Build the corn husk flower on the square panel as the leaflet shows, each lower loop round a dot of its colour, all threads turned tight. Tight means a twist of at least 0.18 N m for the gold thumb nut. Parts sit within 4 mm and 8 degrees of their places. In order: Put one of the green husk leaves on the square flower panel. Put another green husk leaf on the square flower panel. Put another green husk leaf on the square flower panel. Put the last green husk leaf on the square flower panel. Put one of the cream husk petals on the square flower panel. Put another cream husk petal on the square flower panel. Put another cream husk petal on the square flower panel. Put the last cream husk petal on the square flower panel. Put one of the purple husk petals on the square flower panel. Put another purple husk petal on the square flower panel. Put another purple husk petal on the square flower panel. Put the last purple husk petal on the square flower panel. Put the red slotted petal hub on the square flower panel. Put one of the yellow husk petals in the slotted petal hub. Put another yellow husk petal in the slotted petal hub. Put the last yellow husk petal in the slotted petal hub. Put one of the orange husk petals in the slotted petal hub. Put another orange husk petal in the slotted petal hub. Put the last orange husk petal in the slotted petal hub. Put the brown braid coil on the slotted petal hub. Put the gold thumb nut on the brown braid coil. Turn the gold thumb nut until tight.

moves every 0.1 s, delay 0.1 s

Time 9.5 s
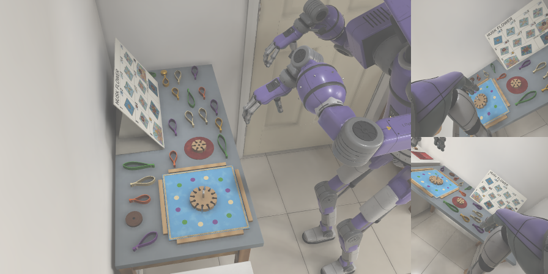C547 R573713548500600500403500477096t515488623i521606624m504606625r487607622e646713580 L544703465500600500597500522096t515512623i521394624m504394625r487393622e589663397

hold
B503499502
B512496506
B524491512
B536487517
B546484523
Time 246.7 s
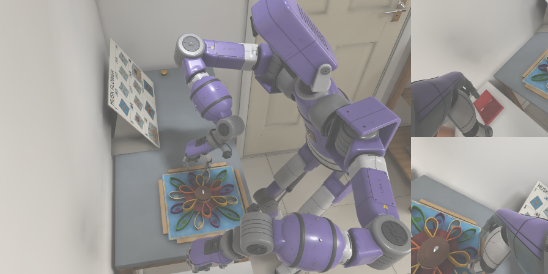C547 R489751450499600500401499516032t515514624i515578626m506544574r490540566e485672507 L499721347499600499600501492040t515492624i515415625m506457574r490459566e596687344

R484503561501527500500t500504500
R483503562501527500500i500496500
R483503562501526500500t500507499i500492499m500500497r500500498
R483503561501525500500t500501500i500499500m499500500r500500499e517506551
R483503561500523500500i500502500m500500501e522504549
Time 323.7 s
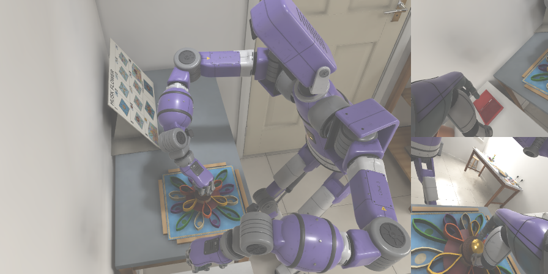C547 R496759429500600500575500434015t513526624i516567625m506544567r490540560e483690510 L499720347500600500600500492040t515492624i515415625m506457574r490459566e595688344

R500501500500540500500
R500500500499532500500m500500497r500501498
R500500500499523500500
R501500501500512500500
Ri501487496m500501499r500501499
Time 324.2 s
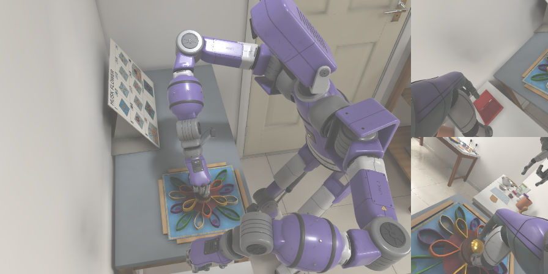C547 R496759429500600500526500404015t514526624i516567625m506544564r490541557e484676516 L499721347500600499600500492040t515492624i515415625m506457574r490459566e595688344

R500500500
hold
Rt503510498i501490498r500501500
Rt501504499i501496499r500500501
R500500500500499500500t499500500i500501500
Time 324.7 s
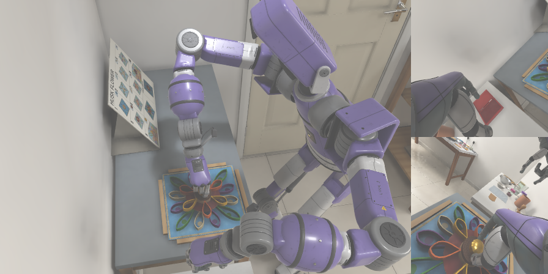C547 R496759429500600500525500403016t514525624i515567625m506545563r490543556e485674516 L499721347500600499600500492040t515492624i515415625m506457574r490459566e595688344

R500500500500492500500t499499500i500501500r500499500
R499500500500483500500t500498500i500502500
R499501500500472500500t500498500i500502500
R499501500500463500500t500496500i500504500
R500500500500459499500m500500501
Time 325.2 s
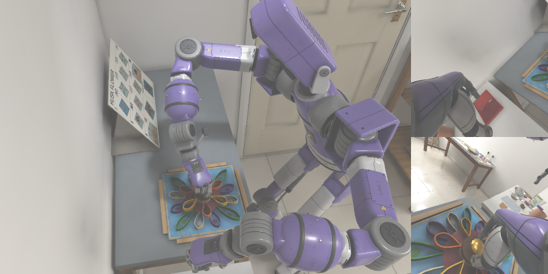C547 R496759429499600500555500416020t513523624i515570625m506545563r490542556e484683517 L499721348500600499600500492040t515492624i515415625m506457574r490459566e595688344

R500499500500461499500t501497500m500499505r500499505
R501500500500468500500m500498507r500498506
R500501500500477501500t502504500i500497500m500499510r500499509
R500500499500488500500t501506500i500495500
R500500500500496500500
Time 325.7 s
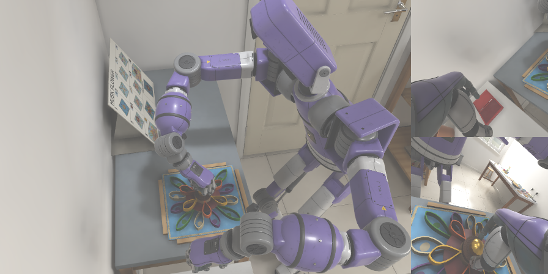C547 R496759429500600499592500460021t514521624i515572625m506543572r490540564e483691506 L499721347500600499600500492040t515492624i515415625m506457574r490459566e595688344

Rt500505500i500495500
Rt500504500i500495500
Rt500501500i500498500
Rt501506498i501494498m500500499r500500499
Rt502511497i502489497m500500497r500500497
R500500500500501500500t502514496i502486496
R500500500500508500500m500500497r500500497
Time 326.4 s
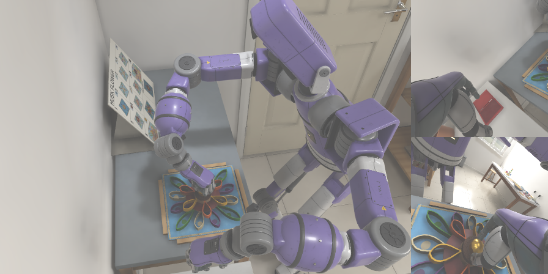C547 R496759429500600500592500461014t515527624i515568625m506543572r490541564e483692505 L499721347500600499600500492040t515492624i515415625m506457574r490459566e595688344

R500500500500518500500m500500497r500500497
R500500500500529500500m500500497
R500500500500537500500t501513497m500500497r500500497
R500500500500540500500e502476525
R500500500500540500500m500500497r500501497
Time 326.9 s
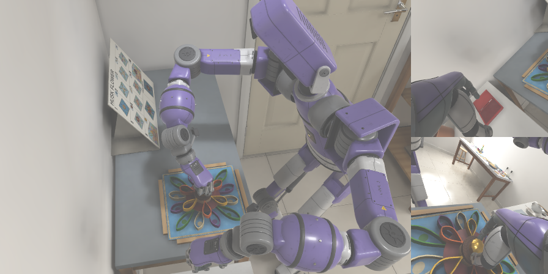C547 R496759429500600500564500423014t515527624i515567625m507543568r490541560e483688513 L499721348500600500600500492040t515492624i515415625m506457574r490459566e595688344

R500500500499533500500
R500500500499523499500m500500497r500501498
R500500500500513499500
Rm500501498r500501499
hold
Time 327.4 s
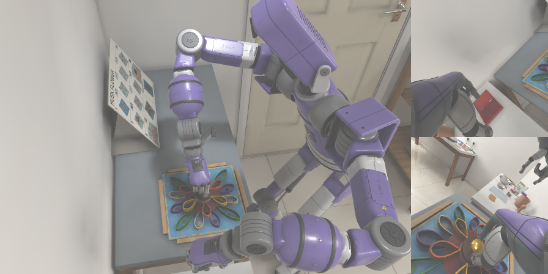C547 R496759429500600500525500403014t514527624i515567625m507543564r490542557e485674516 L499721347500600499600500492040t515492624i515415625m506457574r490459566e595688344

hold
R500499500t502507499i501493499
R500499500500499501500t500499500i500499500m500499501
R500500500500492501500i500501500
R501501500500482500500t500498500i500501500
R500501501500472500500i500502500
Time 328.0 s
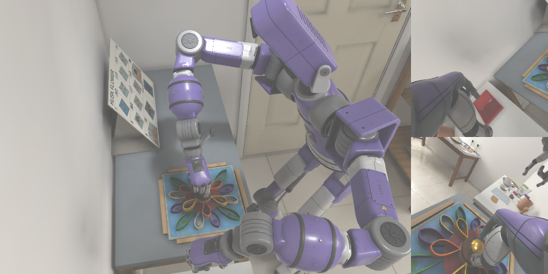C547 R496759429499600500533500406016t514525624i515569625m507543564r490543556e484676516 L499721347500600499600500492040t515492624i515415625m506457574r490459566e595688344

R499500501500464500500t500498500i500503500
R500500500500460499500t500497500i500504500
R500500500500460500500t500497500
R500500500500467500500t500497500m500500504r500498504
R500500500500476500500t501503500i500497500m500500510r500498510
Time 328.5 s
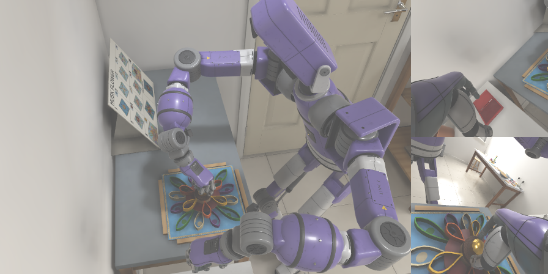C547 R496759429500600499585499447022t514522624i515573625m507543564r490542556e483690510 L499721347500600499600500492040t515492624i515415625m506457574r490459566e595688344

R500500500500487500500t501505500i500495500
Ri500495500
Rt500504500i500495500
Rt500499500i500494500
Rt501507498i501492498m500500499r500500499
Rt501516496i502484495m500500497r500500497
Rt502523493i503478492
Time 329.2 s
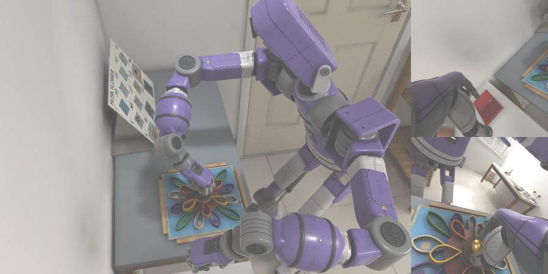C547 R496759429500600499592499461015t515526624i515567626m507543573r490541566e483691505 L499721347500600499600500492040t515492624i515415625m506457574r490459566e595688344

R500500500500501500500m500500497r500500497
R500500500500508500500t502522493i504478493m500500497r500500497
R500500500501516500500m500500497
R500500500500520500500m500500497r500500497
R500500500500521500500
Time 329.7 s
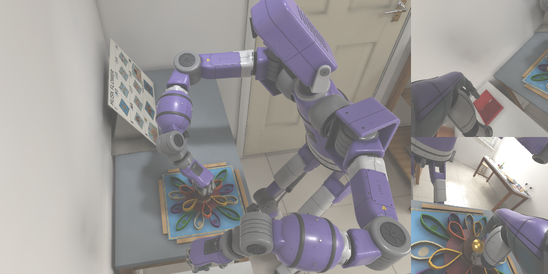C547 R496759429500600500585500447013t514527624i516567625m507543569r490541561e483691507 L499721347500600499600500492040t515492624i515415625m506457574r490459566e595688344

R500500500500521500500t504522493m500500497r500501497
R500500500500521500500
R500500500500520500500m500500497r500501497
R500500500500520500500
R500500500499520500500e501484506
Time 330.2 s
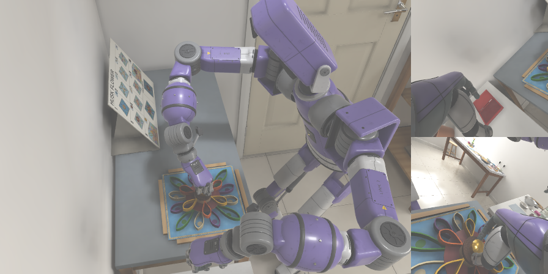C547 R496759429500600500559500419013t513527624i516567625m507543565r490542557e483687515 L499721347500600500600500492040t515492624i515415625m506457574r490459566e595688344

R500500500499520500500t505522493m500501499r500501499
R500500500500520500500
R500500500500519500500
R500500500500512500500
hold
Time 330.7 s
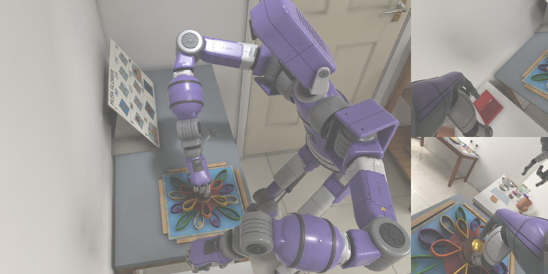C547 R496759429500600499527499404013t513527624i516567625m507544563r490543556e484676517 L499721347500600499600500492040t515492624i515415625m506457574r490459566e595689344

hold
Rt507522493m500501499
Rt505517495i501484495
Rt502506499i500494499m499500500
R500499500500499500500t500499500i500501500m500499501
R500500500500492500500t500499500
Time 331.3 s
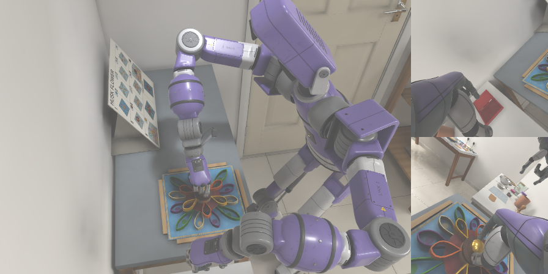C547 R496759429500600499526499403014t513527624i516567625m507545563r490543556e485674516 L499721347500600499600500492040t515492624i515415625m506457574r490459566e595689344

R499501500501482500500t500499500i500502500
R499501500501471500500t500498500i500502500
R499500500500462500500t500495500i500505500m500500502r500499502
R500500500500458500500t501494500i500505500m500499506r500499505
R500500500500459500500t501496500i499503500m500500506r500499505
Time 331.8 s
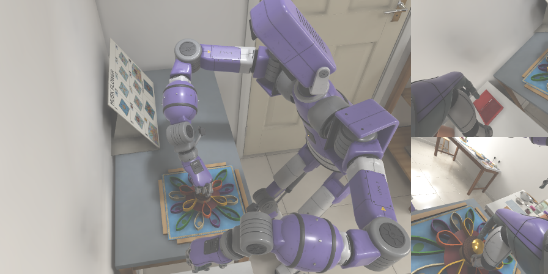C547 R496759429500600500562500421019t513523624i516571626m507544564r490543556e483686515 L499721348500600499600500492040t515492624i515415625m506457574r490459566e595689344

R500500500500466500500t501499500m500500506r500499506
R500500500500476500500t501504500i499497500m499500506r500499506
R500500500500487500500t501505500i500494500r500499505
Rt501505500i500494500
Rt500504500i500494499
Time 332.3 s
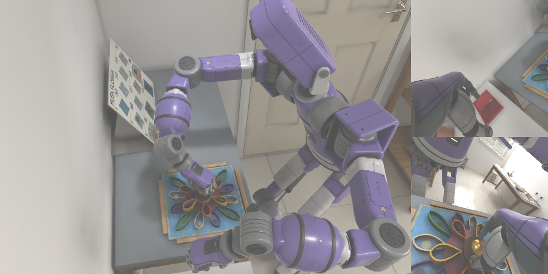C547 R496759429500600499594499465020t515522624i515572626m506543573r490540565e483692504 L499721347500600499600500492040t515492624i515415625m506457574r490459566e595689344

Rt500503500i500494499
hold
Rt501508498i501490498m500500498r500500498
Rt501515496i502484496m500500497r500500497
R499500500500501500500t501516496i502483495m500500497
R499500500500509500500t501517496i502482495m500500497r500500497
R500500500500517500500t502518495i503481494m500500497r500500497
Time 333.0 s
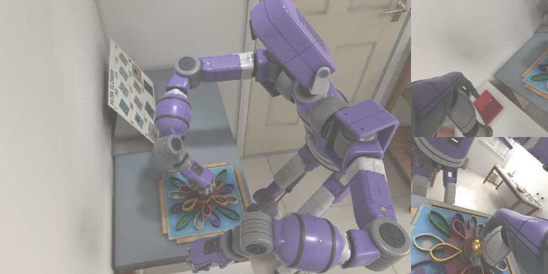C547 R496759429500600500593500464014t515526624i515567625m506543571r490540563e483692504 L499721348500600499600500492040t515492624i515415625m506457574r490459566e595689344

R499500500500521500500t502520494i503479493m500500497
R499500499500521500500t504522493i503477492m500500497r500500497
R499500499500521500500m500500497e501490516
R499500500499522500500m500500497r500501497
R499500500499522501500
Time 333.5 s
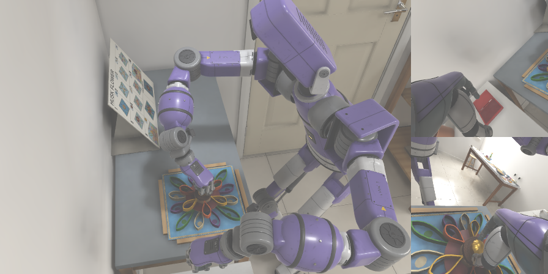C547 R496759429500600500575500434014t513526624i515566625m506543567r490540559e483689512 L499720348500600500600500492040t515492624i515415625m506457574r490459566e595688344

R499500500500521500500t506522494m500501498r500501498
R499500499500522500500
R499500499500522500500
R499500500500521500500t508522493i504479493m500501499r500501499
R499500500500520500500
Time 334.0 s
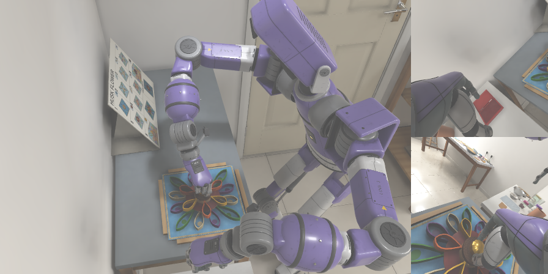C547 R496759429500600500543500410014t511526624i515566625m506544564r490542557e484681517 L499721347500600499600500492040t515492624i515415625m506457574r490459566e595688344

R499500500500513500500
R500500500500505500500
Rt511522494
hold
Rt510517496i501484495
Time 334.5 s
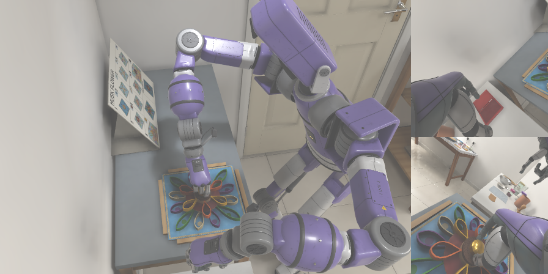C547 R496759429500600500525500403014t510527624i518565625m506545563r490543556e485674516 L499721347500600499600500492040t515492624i515415625m506457574r490459566e595688344

Rt503506499i500495499
Rt500499500i500501500
Ri500501500
Rt501498500i500502500
Rt501498500i500502500
Rt501495500i499505500m500500502r500499502
Rt503495500i499505500m500499505r500499505
Rt504497501i498504500m500500506r500498506
Rm500500506r500498506
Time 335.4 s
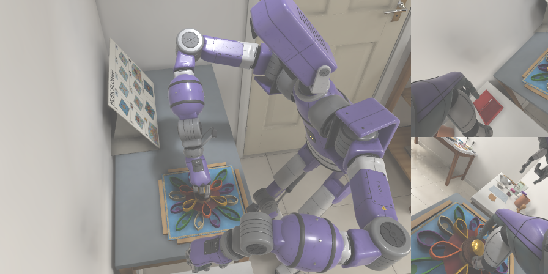C547 R496759429500600500525500403023t511521624i517572626m506545565r490542558e485674516 L499721347500600499600500492040t515492624i515415625m506457574r490459566e595688344

R500499500t502500500m500500505r500499505
R500494500i499500500m500499505
R500489500t501500500r500500502
R500482500r500500501
R499477501
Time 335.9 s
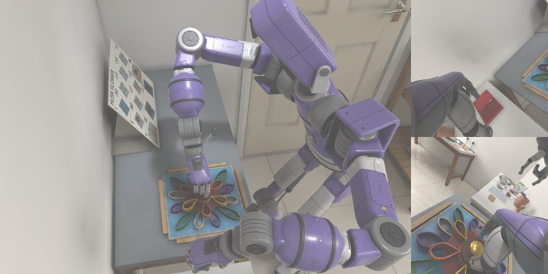C547 R496757429500600500525500403024t514520624i515574626m506544573r490540565e485673517 L499721347500600499600500492040t515492624i515415625m506457574r490459566e595688344

R495478506500499500500
R489481512500498500500
R478486525500496500500
R468490536500494500500
R462492542500493500500
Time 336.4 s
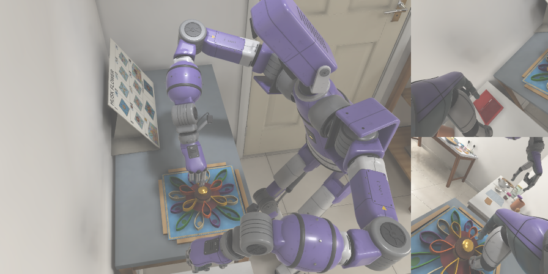C547 R491746435500600500528500404024t515520625i515574626m506543574r490540566e487672527 L499721347500600500600500492040t515492624i515415625m506457574r490459566e595688344

R460494544501493500500
R462497543501493500500
R464499541500493500500
R470500533500495500500e504504511
R480500522501497500500
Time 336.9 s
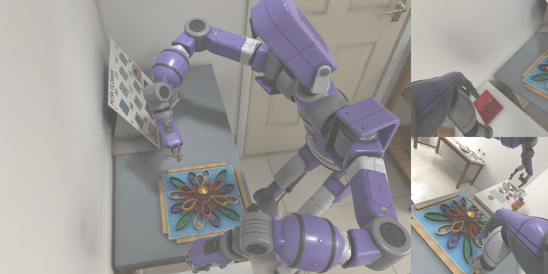C547 R470743458500600499540499409024t515520625i515574626m506543574r490540566e491681543 L499721347500600500600500492040t515492624i515415625m506457574r490459566e595688344

R490500511501498500500
hold
hold
R500500500
R501500499
R505500493500495500500
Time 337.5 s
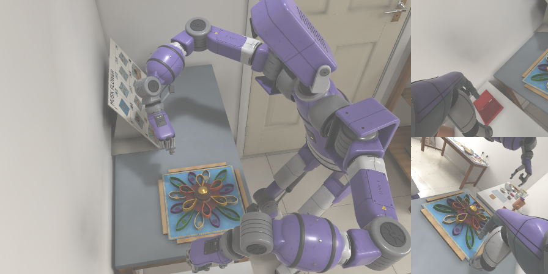C547 R465743464500600499543499410024t515520625i515574626m506543574r490540566e492681544 L499721347500600499600500492040t515492624i515415625m506457574r490459566e595688344

R511501486500489500500
R519501478500481500500
R525501471500476500500
R528502467501473500500
R530503466501472500500
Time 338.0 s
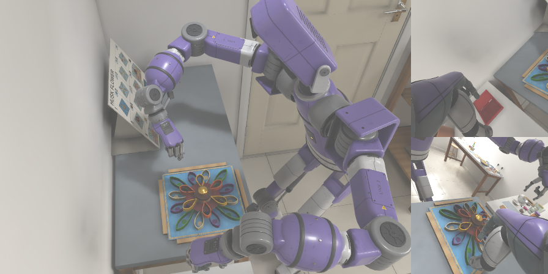C547 R473743455500600499565500424024t515520625i515574626m506543574r490540566e488681535 L499721348500600499600500492040t515492624i515415625m506457574r490459566e595688344

R531505465500471500500
R529507466499472500500
R528508467500472500500e497503450
R527509469500474500500e500503450
R521510476500480500500
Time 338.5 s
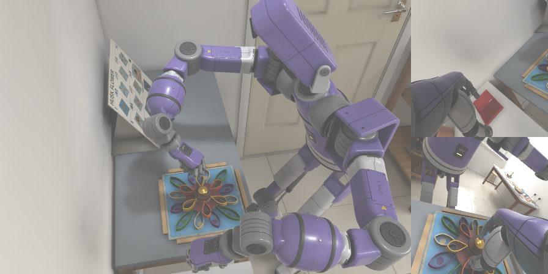C547 R489747437500600500595500469024t515520625i515574626m506543574r490540566e483683509 L499721348500600499600500492040t515492624i515415625m506457574r490459566e595688344

R515510484500487500500
R507507493500494500500
hold
R500500500
hold
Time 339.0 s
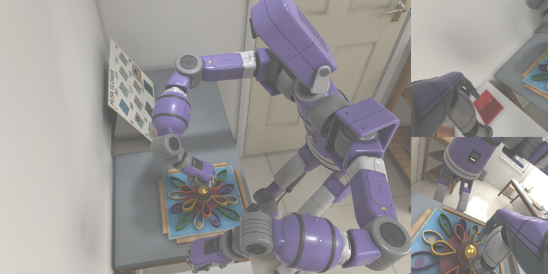C547 R495750429500600500599500490024t515520625i515574626m506543574r490540566e484685497 L499721348500600499600500492040t515492624i515415625m506457574r490459566e595688344

R500501500
R500509500
R500517501
R500520501
R500518501
R500511500
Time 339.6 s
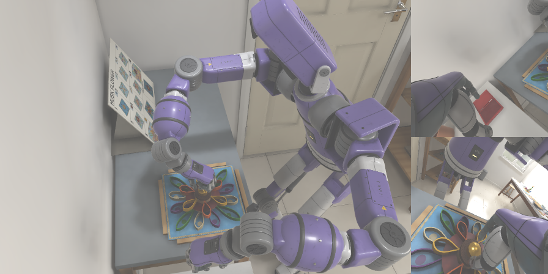C547 R496756429500600500599500490024t515520625i515574626m506543574r490540566e484689496 L499721347500600499600500492040t515492624i515415625m506457574r490459566e595688344

hold
hold
Rt500503500i500496500
Rt500506500i500494500
Ri500494500
Rt500505500i500494500
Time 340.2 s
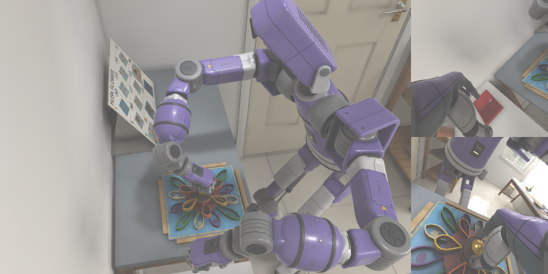C547 R496759429500600500599500490020t515522625i515571626m506543574r490540566e484690496 L499721347500600499600500492040t515492624i515415625m506457574r490459566e595688344

Rt500505500i500494500
Rt501508498i501491498m500500499
Rt501516496i502483495m500500497r500500497
Rt502523492i503477491
R499500500500501500500m500500497r500500497
R499500500500507500500t503524492i504476491m500500497r500500497
R500500500500514500500i504476492m500500497
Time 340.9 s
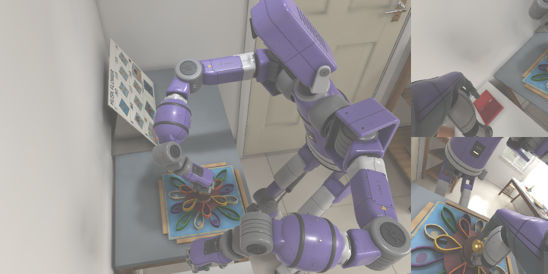C547 R496759429500600500599500490014t514527624i515566625m506544571r490540563e484690496 L499721347500600499600500492040t515492624i515415625m506457574r490459566e595688344

R500500500500518500500m500500497r500500497
R499500499499519500500
R499500499499519500500t508524493m500500497r500501497
R499500499500519500500
R499500499500519500500t510523493m500500497r500501498
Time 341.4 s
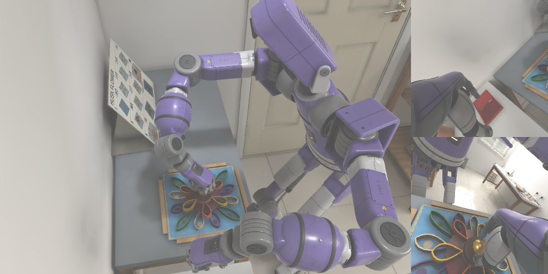C547 R496759430500600500592500461013t510527624i516567625m506544567r490540559e483689504 L499720348500600499600500492040t515492624i515415625m506457574r490459566e595688344

R498500498499519500500
R498500498499519500500m500501498r500501499
R497500499500520501500
R497500499500520501500t511523493m500501499r500501499
R497499498499518500500
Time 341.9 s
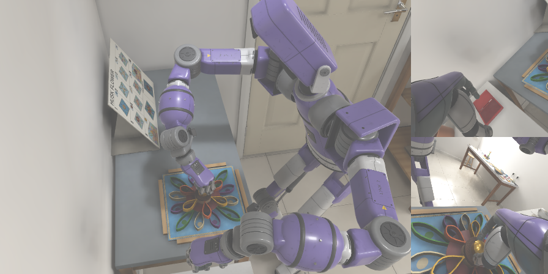C547 R497759430501600500576499435013t510528624i516566625m506544564r490542557e483686512 L499720348500600499600500492040t515492624i515415625m506457574r490459566e595688344

R497500498499512500500
Rt512524492i502478492r499501500
hold
hold
Rt507512497i501489497
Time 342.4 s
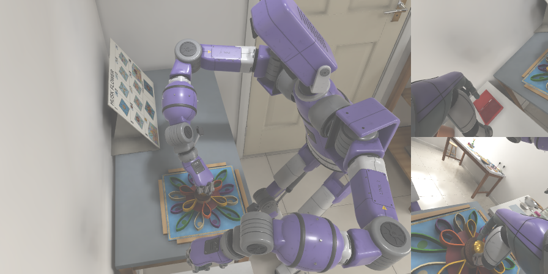C547 R497759430501600500562499421013t511527624i516565625m506545563r489543556e483684515 L499720348500600499600500492040t515492624i515415625m506457574r490459566e595688344

Rt499500500i500499500r501499500
Rt500499500i500501500
Rt500499500i500501500
Rt500498500i500501500
Rt500497500i500501500
Rt501494500i499505499m500499504r500499503
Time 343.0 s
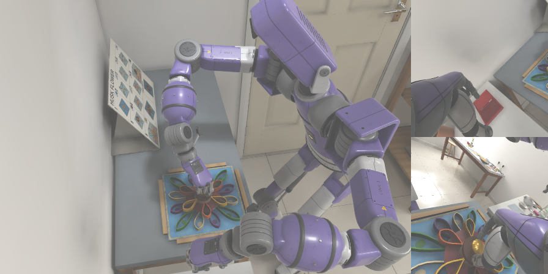C547 R496759429500600499561499421017t511525624i517569626m506545563r490542556e483684515 L499721347500600499600500492040t515492624i515415625m506457574r490459566e595688344

Rt503495500i498506499m500500506r500499505
Rt503497500m500500506r500500506
Rt503499500i499501500m500500506r500499506
Rm500499505r500499505
Rm500499504
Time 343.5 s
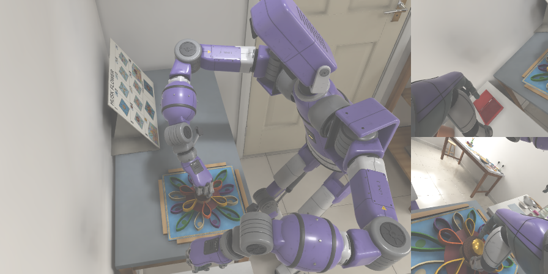C547 R496759429500600499561499421025t514520624i515575625m506544570r490541562e483684515 L499721347500600499600500492040t515492624i515415625m506457574r490459566e595688344

hold
hold
R500495500m500500501e500494498
R500488500
R500481500
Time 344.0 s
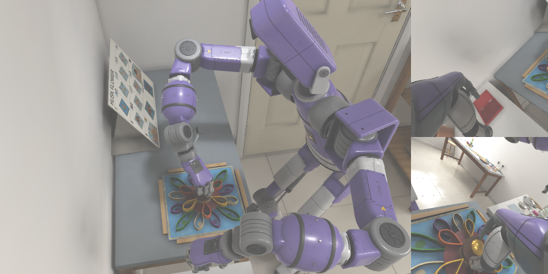C547 R496758429500600499561499421024t515520624i515574625m506543574r490540566e483683515 L499721347500600499600500492040t515492624i515415625m506457574r490459566e595688344

R500476501
R502477508501497500500
R505478516501492500500
R511479532500483500500
R516481547500475500500
